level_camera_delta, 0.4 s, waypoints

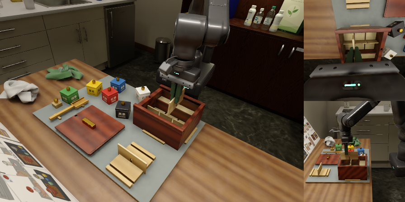R 106 361 486, 0 100 0, -84 0 55, 4. Base. Camera 539, 5 61 79, 100 -8 0

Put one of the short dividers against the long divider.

R501559499500505501496 B500500500
